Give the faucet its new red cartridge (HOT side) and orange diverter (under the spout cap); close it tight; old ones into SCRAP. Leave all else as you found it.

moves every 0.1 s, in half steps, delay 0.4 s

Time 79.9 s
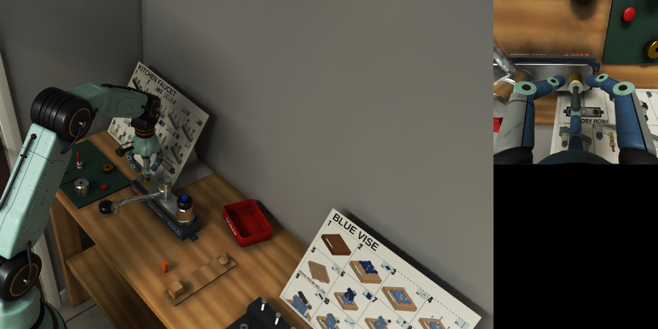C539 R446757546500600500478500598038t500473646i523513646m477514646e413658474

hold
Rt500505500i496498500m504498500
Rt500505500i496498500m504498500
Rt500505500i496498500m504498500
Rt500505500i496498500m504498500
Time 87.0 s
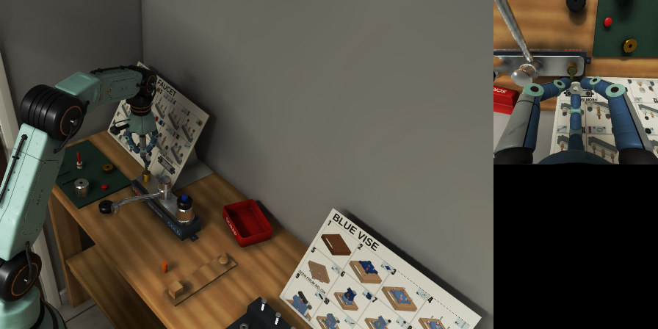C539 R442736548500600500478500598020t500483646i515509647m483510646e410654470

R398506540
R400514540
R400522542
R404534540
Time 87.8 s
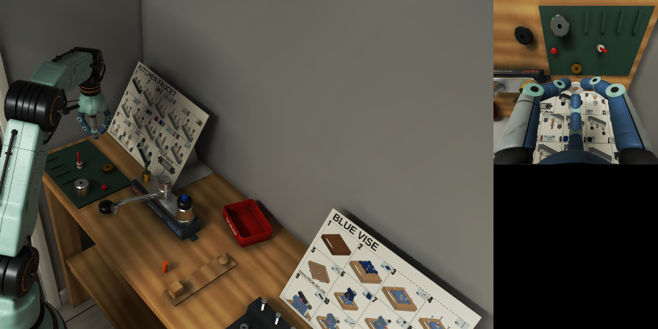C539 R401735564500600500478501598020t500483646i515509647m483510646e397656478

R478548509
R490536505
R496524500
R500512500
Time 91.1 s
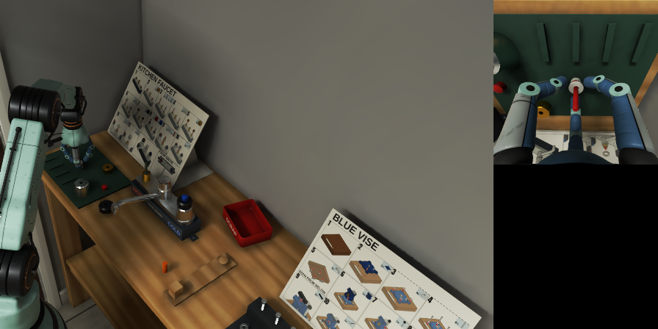C539 R384772570500600500478500598033t500476647i520512647m478513647e391669493

R500472500
R500460500
R500446500
R502432500
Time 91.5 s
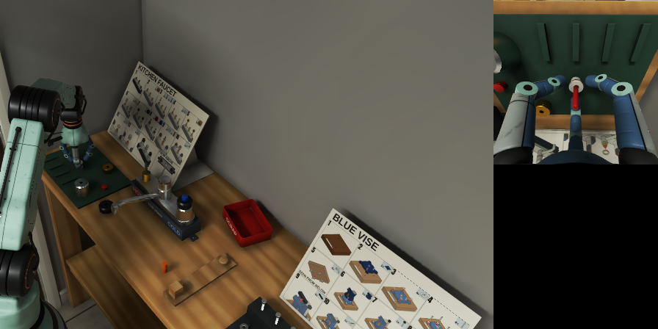C539 R384771570500600500478500598036t500474647i522513647m478513647e391669493

R512418495
R525410491
R545412483
R563424476
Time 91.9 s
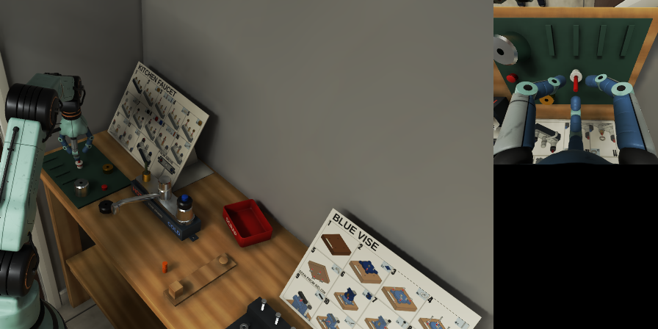C539 R384760570500600500478500598036t500474647i522513647m478513647e391666490

R576440470
R586452467
R590466467
R594474465
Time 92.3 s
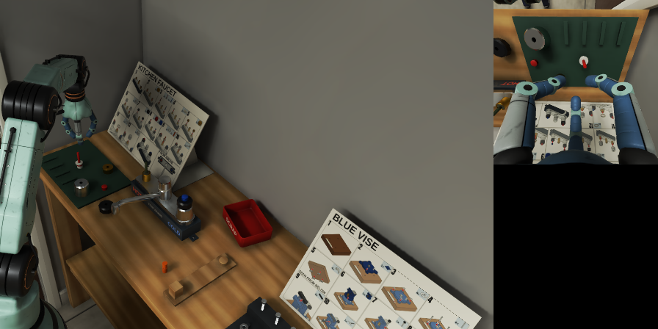C539 R391742567500600500478500598036t500474647i522513647m478513647e393660484

R596482462
R596490462
R596500462
R594510465
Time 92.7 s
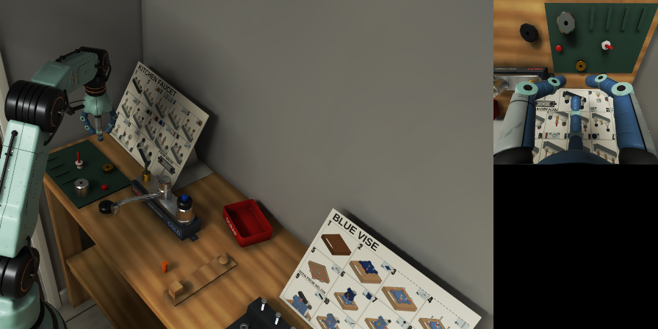C539 R410732560499600500478500597036t500474647i522513647m478513647e399655476

R584520469
R570528472
R547536481
R527540490
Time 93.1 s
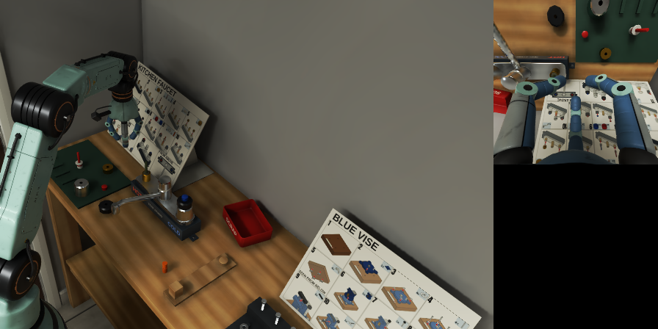C539 R431731552499600500478500597036t500474647i522513647m478513647e405653470

R512546495
R502548498
R500544500
R500538500
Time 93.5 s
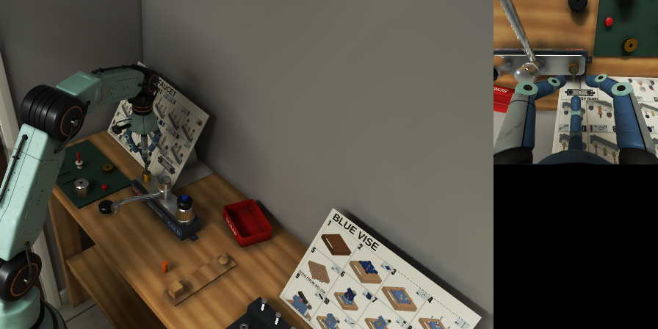C539 R445737547499600500478500597036t500474647i522513647m478513647e410654469

R500526500
R498516500
hold
R500502500
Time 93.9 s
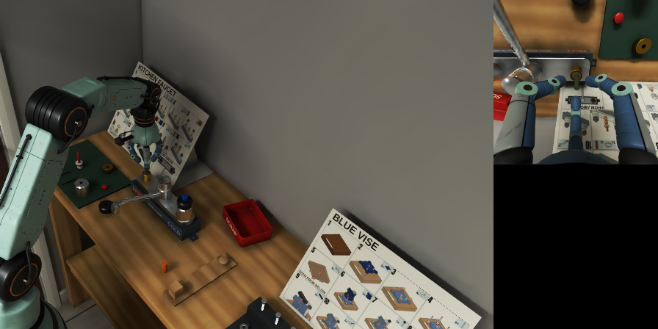C539 R446747546500600500478500597036t500474647i522513647m478513647e412656471

hold
hold
Rt500506500i495497500m505497500
hold
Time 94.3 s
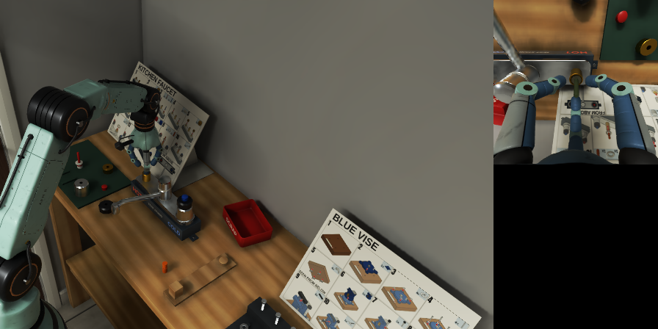C539 R446750546500600500478500598036t500474647i522513647m478513647e412656472

Rt500506500i495497500m505497500
Rt500506500i494497500m505497500
Rt500506500i495497500m505497500
Rt500506500i494497500m505497500
Rt500506499i494496499m505497499
Rt500506499i494496499m505497499
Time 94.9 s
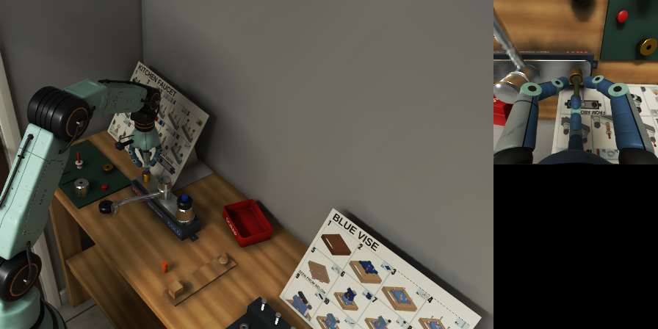C539 R446750546500600500478500598025t500480647i518511647m482511647e412656472

Rt500505500i495497500m505497500
Rt500504500i495497500
Rt500501499i497498498m503498498
Rt500504497i493496495m507496495
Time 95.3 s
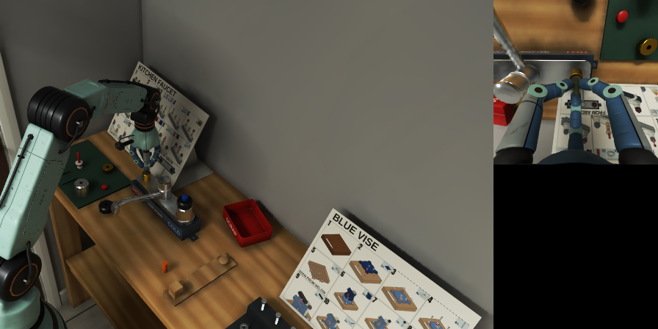C539 R446750546500600500478500598011t500487647i512507647m487507647e412656472

R500500500t500505496i491495493m508495494
R500492500i492496495
R500482500m507497496
R500468500500498500500i493496496
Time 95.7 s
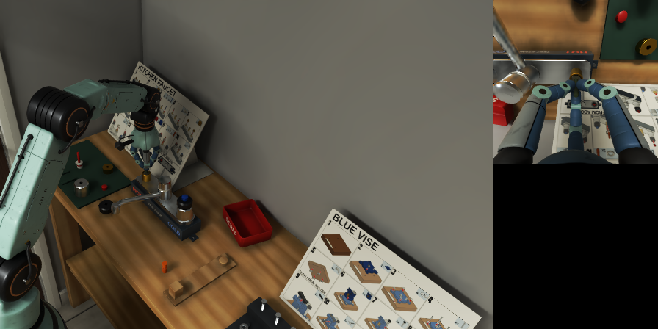C539 R446750546500600500478500598005t500490647i509505648m490506648e412656472

R502456500500496500500
R510454497500496500500
R524460493500496500500
R545464487500496500500
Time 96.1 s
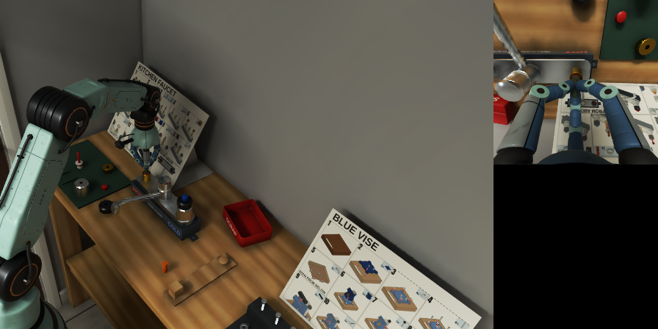C539 R446748546500600500478500598004t500491646i508504646m490505646e412656472

R567468480500496500500
R585476473500496498500
R594484471500496498500
R600490470500496498500
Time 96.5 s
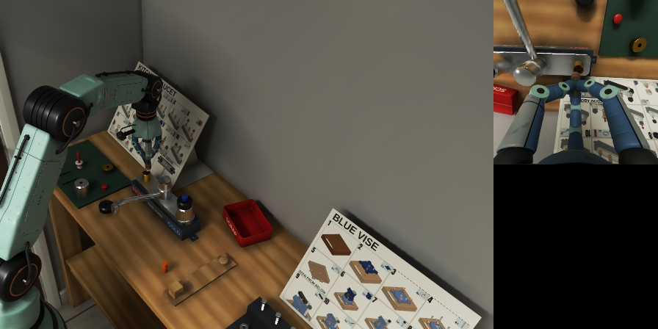C539 R449738545500600500475500597004t500491646i508504646m490505646e413655469

R602496468500496498500
R602502468502496498500
R602508468502496498500
R600514470500496498500
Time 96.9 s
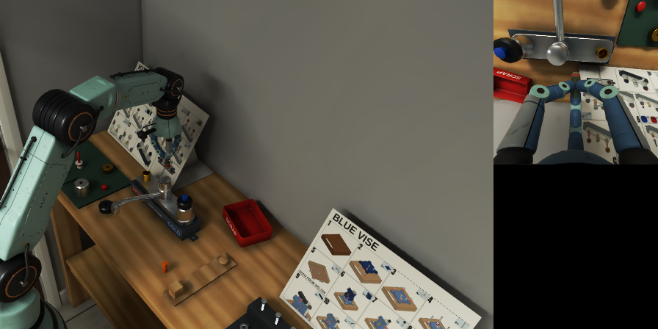C539 R466733540501600500472500596004t500491646i508504646m490505646e418656469

R598518470500496498500
R596526470500496498500
R594532471500496498500
R585542475502496498500
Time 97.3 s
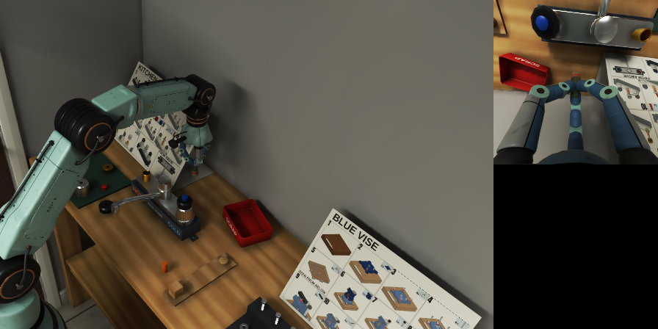C539 R488733533501600501469499595004t500491646i508504646m490505646e428662469

R573548478502496498500
R551550485500496498500
R531548490500496498500
R514536495500496498500
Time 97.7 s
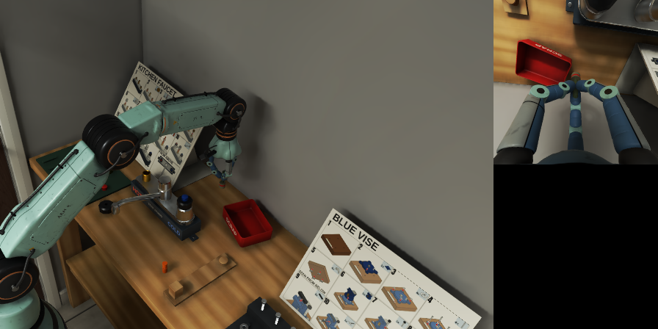C539 R510739527502600501466499594004t500491646i508504646m490505646e441673471

R504524500
R500514500
hold
hold
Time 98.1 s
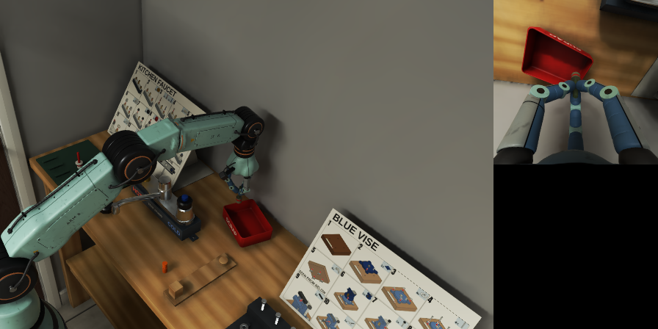C539 R522750523502600502463499593004t500491646i508504646m490505646e450683472

hold
R500510504
R500524506
R500538506
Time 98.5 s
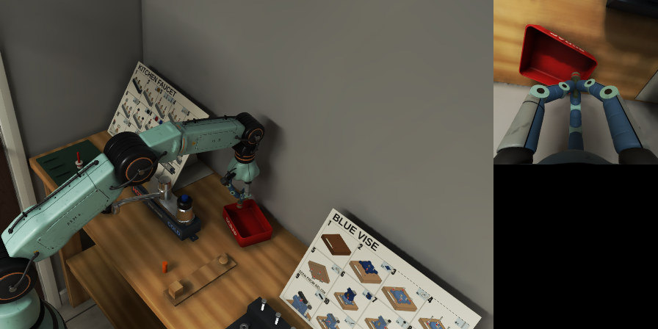C539 R522753523503600502462499592004t500491646i508504646m490505646e450684472

R500544504
R500544502
R500538500
R500528500
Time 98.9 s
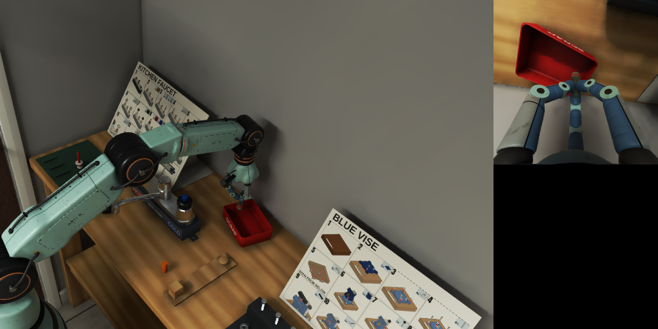C539 R522757524503600502462499592004t500491646i508504646m490505646e450684472

R500516500
R500506500
R500502500
hold
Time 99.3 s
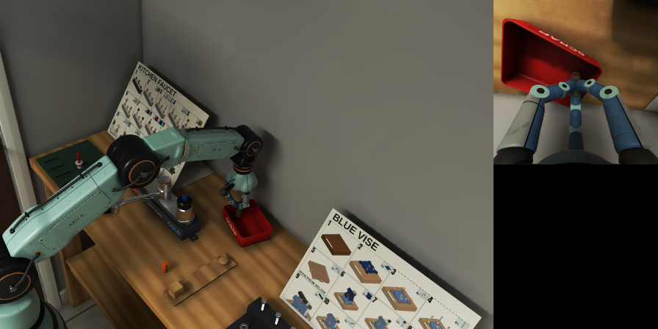C539 R522766524503600502462499592004t500491646i508504646m490505646e451687473

hold
Rt500504498i495497497m505497497
Rt500501499i498499499m502499499
Rt500499500i501501500m499501500
Rt500497500i503502500m497502500
Rt500495500i504502500m496503500
Rt500491500i508505500m493504500
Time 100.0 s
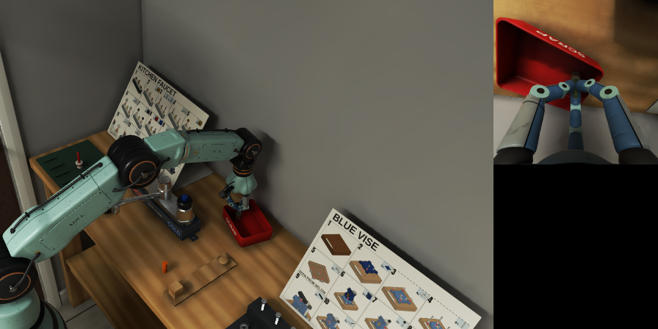C539 R522767524503600502462499592004t500491646i508504646m490505646e451687473

Ri507504500m495503500
Rt500496501
R500498500m499501501
R500490500
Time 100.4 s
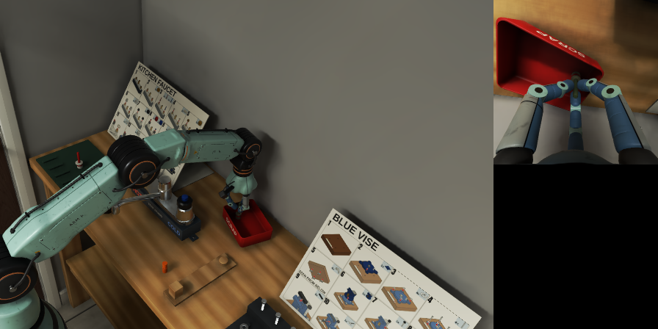C539 R522767524503600502462499592010t500487646i510506646m488507646e451687473

R500478500
R500462500500502500500
R498448500t500499500
R490442503500504500500
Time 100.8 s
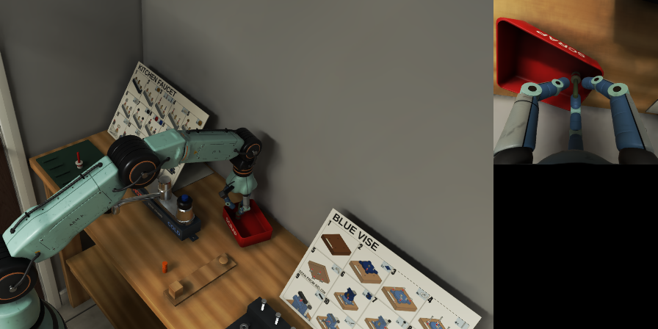C539 R522767524503600502462499592023t500480646i517510646m483510646e451687473

R476444507
R453444517500502500500
R429448524500502500500
R414456529500502500500
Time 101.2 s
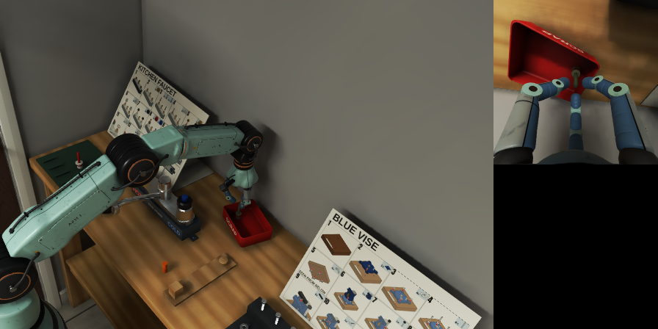C539 R522759524503600502463499593024t500480647i517510646m483510647e450685473

R404462534500504502500
R400470534
R400476534498502502500
R398480534498502502500
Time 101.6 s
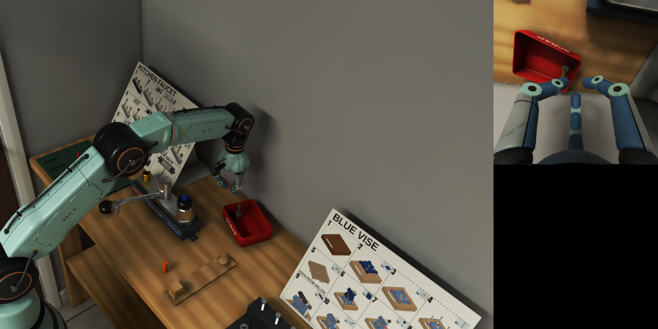C539 R512747528503600502465499594024t500480647i517510646m483510647e443676472

R398484534500504502500
R398488536
R398490536500502502500
R398492534498502502500
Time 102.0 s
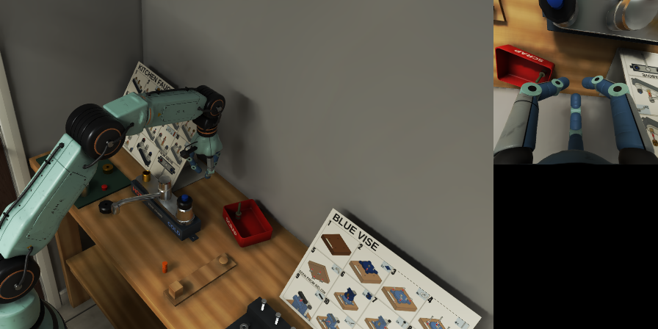C539 R491740535503600502467499594024t500480647i517510646m483510647e430664471

R398494534498502502500
R396498536500504502500
R396498536
R398500534500502502500
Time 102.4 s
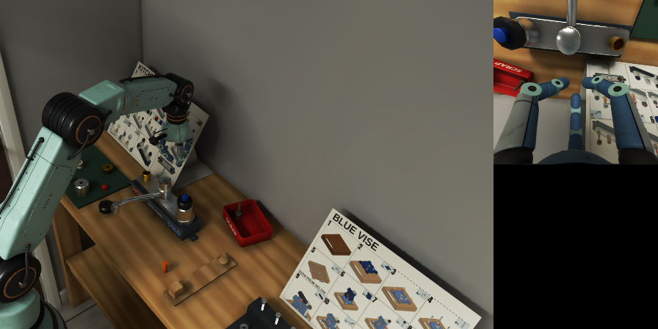C539 R468737543502600502469499595024t500480647i517510646m483510647e419658471

R398504534500502502500
R396506536500502502500
R396508536500502502500
R398512536500504502500
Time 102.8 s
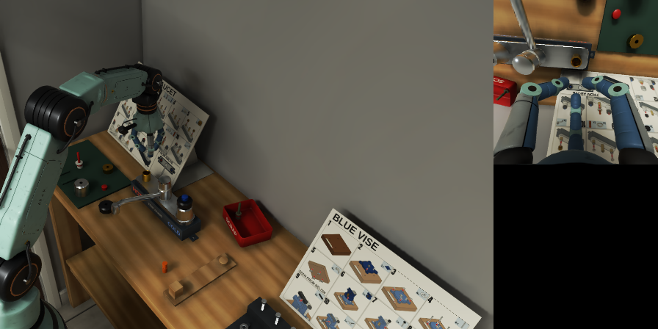C539 R445736550502600501471500596024t500480647i517510646m483510647e411655471

R398514536
R398518534500502502500
R402524534500502502500
R408530531500504502500
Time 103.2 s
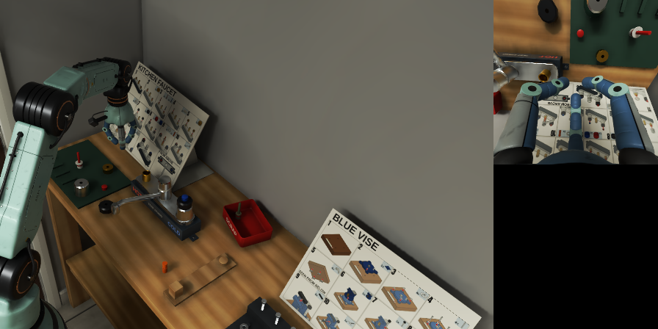C539 R422737558501600501473500596024t500480647i517510646m483510647e404655475

R420534529
R437538522500502502500
R457538515500502502500
R476532507
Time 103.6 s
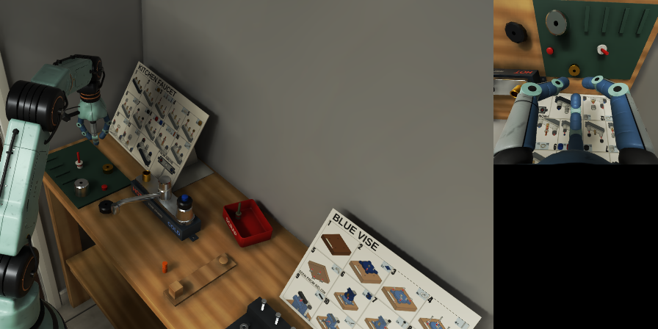C539 R400741565501600500475500597024t500480647i517510646m483510647e396658481

R490524503500502500500
R496512502
R500504500
hold
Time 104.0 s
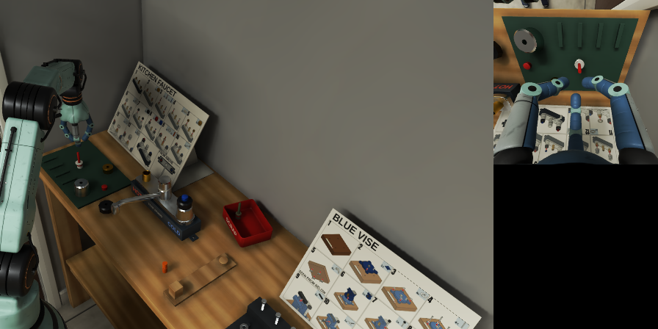C539 R385749570500600500477500597024t500480647i517510646m483510647e391663487

hold
R500508500
R500520500
R500536500
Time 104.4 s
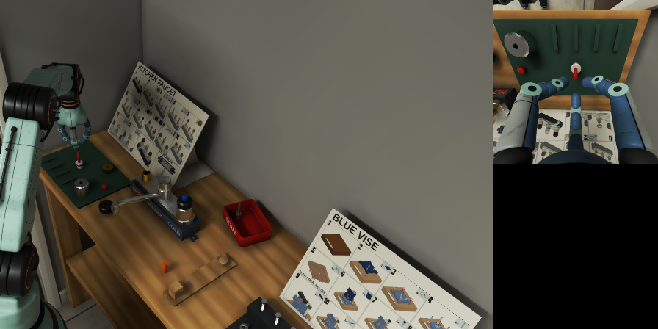C539 R384753571500600500478500598024t500480647i517510646m483510647e390664488

R500544500
R500542500
R500536500
R500526500
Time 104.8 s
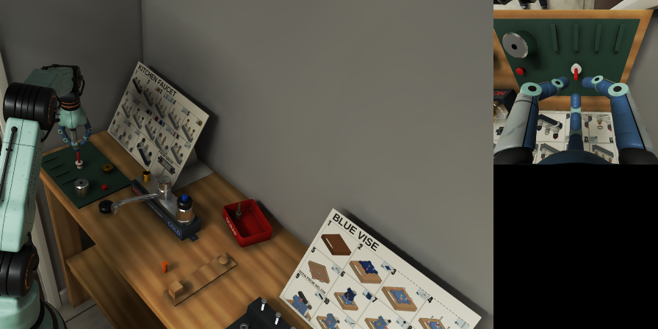C539 R384755571500600500478500598024t500480647i517510646m483510647e391664489

R500516500
hold
hold
hold
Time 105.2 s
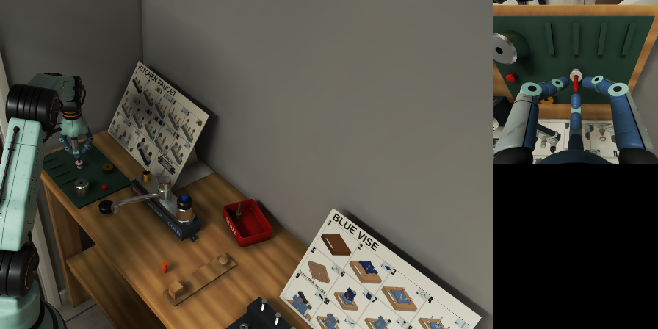C539 R384764571500600500478500598024t500480647i517510646m483510647e391667491

Rt500505500i496498501m505497500
hold
Rt500505500i496498500m505497500
Rt500505500i495497500m505497500
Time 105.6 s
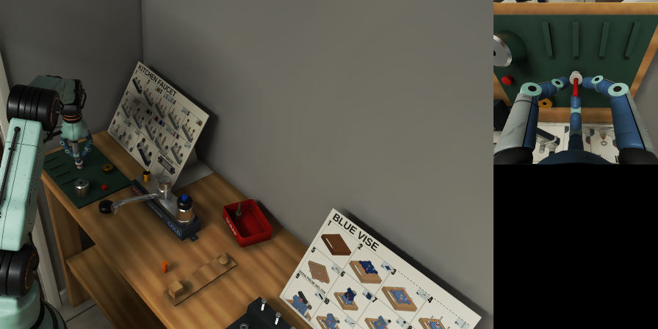C539 R384766571500600500478500598024t500480647i517510646m483510647e391667492

Rt500505500i495497500m505497500
Rt500505500i495497500m505497500
Rt500505500i494497499m506497499
Rt500502500i498499499m502499499
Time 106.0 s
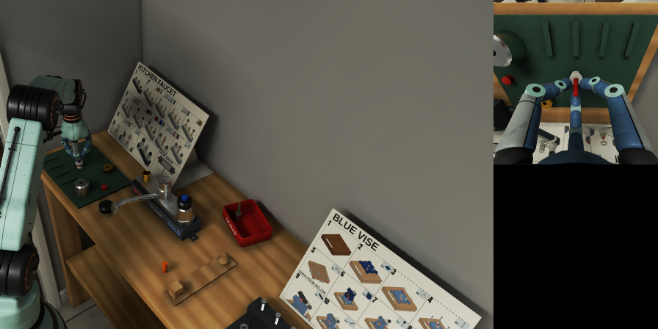C539 R384766571500600500478500598014t500485647i514508647m487507647e391667492

Rt500503497i494497496m506496496
Rt500507496i490494494m510494494
hold
R500498500t500506497i492495495m509495495
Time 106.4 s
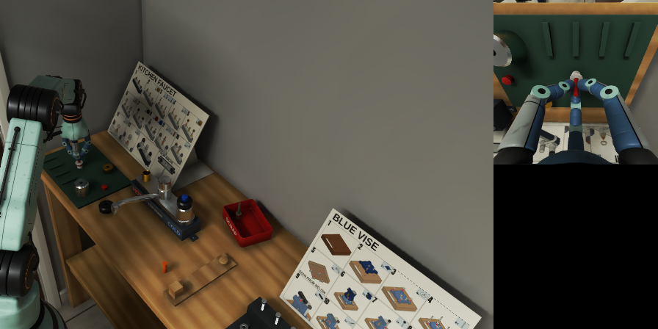C539 R384766571500600500478500598005t500490647i510506648m491505648e391667492

R500488500
R502472498
R508454496
R518438493
